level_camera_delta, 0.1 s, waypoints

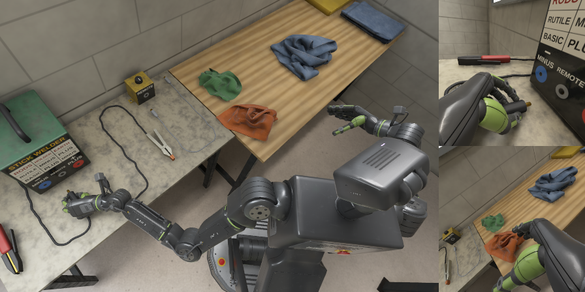R 503 688 497, -85 53 4, 14 15 98, 96, tips 15 -12 123, 21 106 124, 4 106 125, -13 107 122, -28 104 102. L -423 1001 270, -57 68 46, 75 19 64, 16, tips 16 -31 124, 24 -63 125, 0 -61 125, -10 -40 62, -21 -39 56. Base. Camera 1022, 12 88 46, 99 -13 0

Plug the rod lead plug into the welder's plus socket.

R499500500 L501505499500499498485t506456476i496521492m505522488r500500499l501499499 B500500500
